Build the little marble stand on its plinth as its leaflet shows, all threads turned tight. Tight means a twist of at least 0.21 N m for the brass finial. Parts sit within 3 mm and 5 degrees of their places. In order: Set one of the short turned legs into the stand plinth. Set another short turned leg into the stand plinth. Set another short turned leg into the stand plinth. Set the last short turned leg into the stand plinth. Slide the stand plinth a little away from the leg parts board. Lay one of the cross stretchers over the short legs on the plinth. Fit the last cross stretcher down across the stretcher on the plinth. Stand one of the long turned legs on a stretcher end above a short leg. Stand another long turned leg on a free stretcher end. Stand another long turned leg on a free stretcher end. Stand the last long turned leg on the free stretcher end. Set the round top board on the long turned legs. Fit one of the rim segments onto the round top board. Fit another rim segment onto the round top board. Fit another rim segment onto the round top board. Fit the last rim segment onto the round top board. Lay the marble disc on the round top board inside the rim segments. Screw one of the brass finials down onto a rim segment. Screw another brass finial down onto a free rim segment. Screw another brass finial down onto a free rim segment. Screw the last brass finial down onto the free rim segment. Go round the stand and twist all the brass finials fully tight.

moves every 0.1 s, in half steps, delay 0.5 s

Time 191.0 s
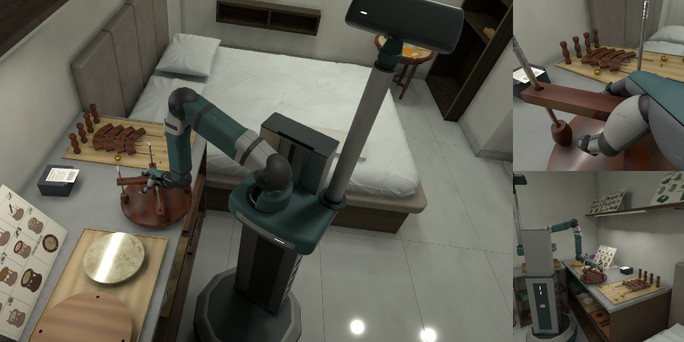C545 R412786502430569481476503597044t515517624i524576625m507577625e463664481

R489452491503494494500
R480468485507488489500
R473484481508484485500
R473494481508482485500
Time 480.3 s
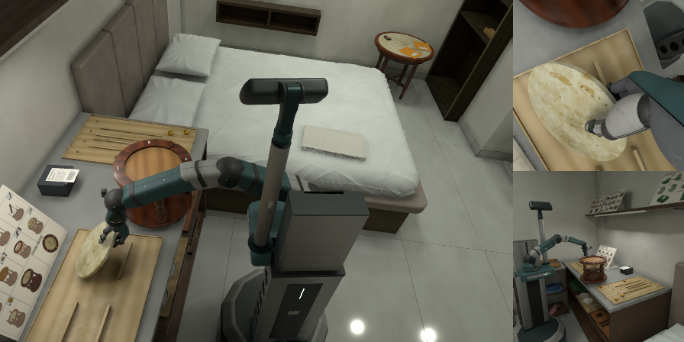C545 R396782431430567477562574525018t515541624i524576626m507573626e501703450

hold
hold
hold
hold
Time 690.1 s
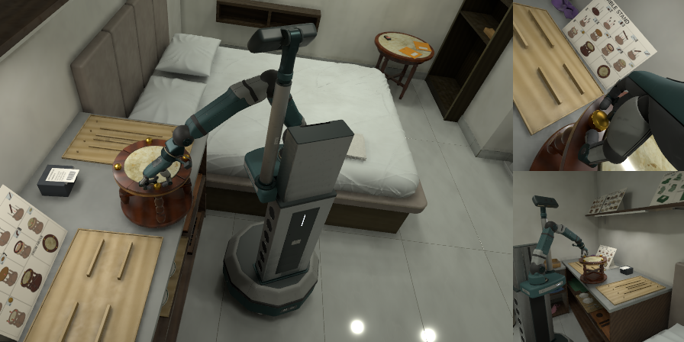C545 R436757475503600493407500463023t516520606i517573608m507544574e532669529

R549474592527468523500
R552496598531466522500
R550514600533468522500
R550520598533470522500
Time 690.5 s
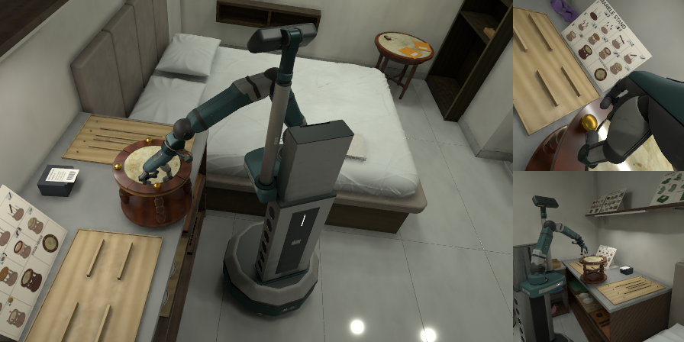C545 R437747478500600496408499460024t516519606i517574608m507544574e538666533

R544520589531476518500
R536518574526480515500
R523514553519486509500
R513508535513492506500
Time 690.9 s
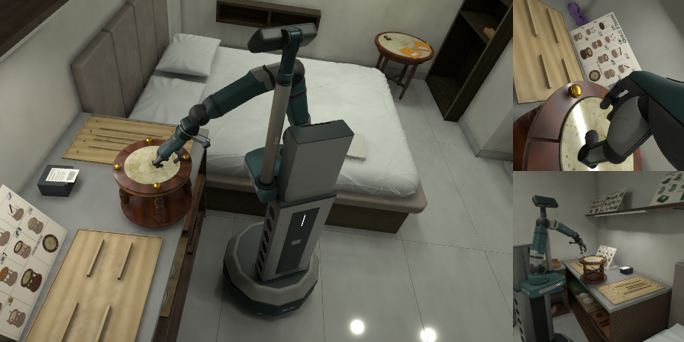C545 R446743497483598514420495440024t516519606i517574608m507544574e554660542

R506504517
R501502508
hold
hold
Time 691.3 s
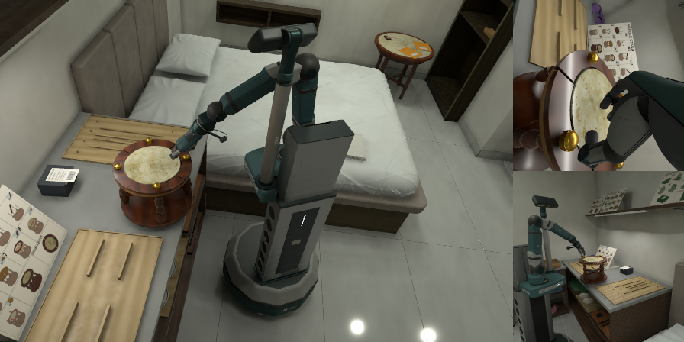C545 R454747514467590528432498427024t516519606i517574608m507544574e565659547

hold
hold
hold
R498500500
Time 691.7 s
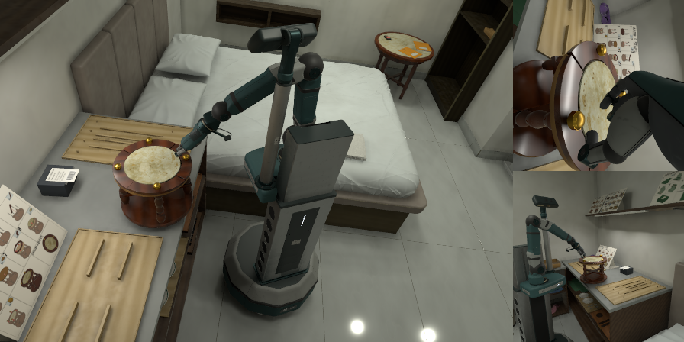C545 R455747517465588531434500425024t516519606i517574608m507544574e566659547

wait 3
R502502500502498502500
R502506500503494506500t500502499i500497499m500500499
R502514500507490509500t500499500i500499500m500500501
R502522500510486513500t500501500
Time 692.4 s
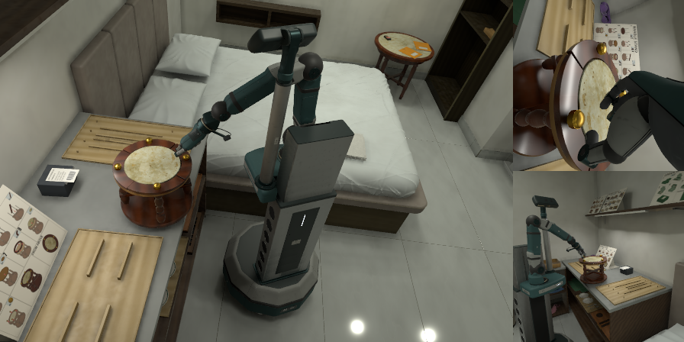C545 R455748517465588531434500425024t516519606i517574608m507544574e565659547

R500528498510486513500
R502530498510486513500
R502530500507492509500
R502524500503496504500
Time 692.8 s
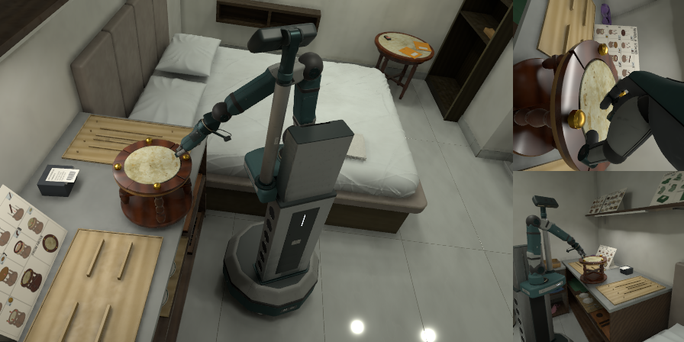C545 R455749517461586532437500423023t516520606i517572607m507544573e565659547

R500514500
hold
hold
Rt501505500i501495500
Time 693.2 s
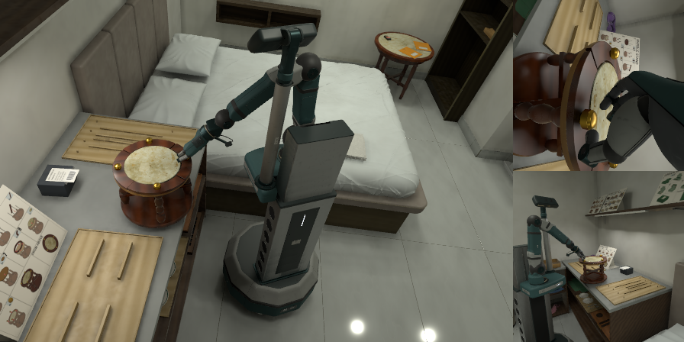C545 R455754517451580534444500417023t516520606i517573608m507544575e563659546

hold
Ri500495500
Rt500498500i500495500
Ri500495500
Ri501495500
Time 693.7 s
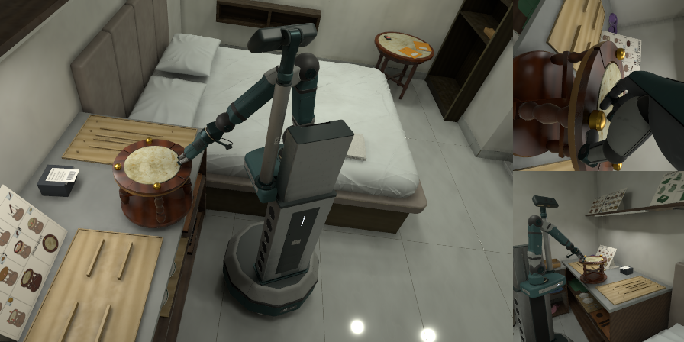C545 R455756517450580534444500417023t516520606i517573608m507544575e562659546

Ri501495500
Ri500499500
Rt500504499i500497498m500500499
Rt500508498i501494496m500500497
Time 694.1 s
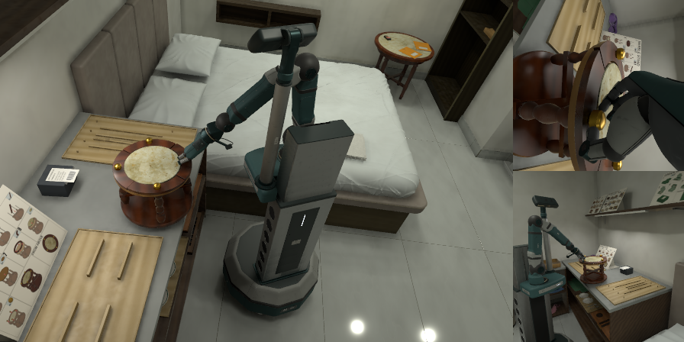C545 R455756517450580534444500417017t517523607i517566608m507544575e562659546

Rt501512496i502489494
Rt501511496m500500497
Rt501512496i503486494m500500497
Rt501508497i502489496m500500497
Rt501509497i502488495m500500497
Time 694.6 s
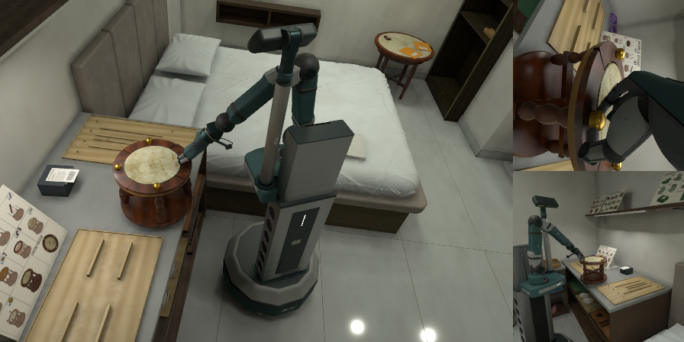C545 R455756517450580534444500417014t517524606i518563607m507544574e562659546

Rt500510495i502487493m500500497
Rt500511494i502486492m500500497
Rm500500497
R498502500495506493500m500500497
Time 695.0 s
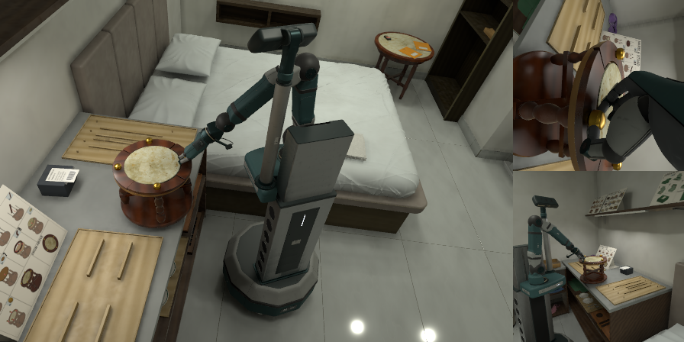C545 R455756517450580534444500417012t518526607i519563608m507544570e562659546

R498502500490514485500i503486493m500500497
R496502501487518482500
R498502500485520482500
R498502500485522482500m500501499
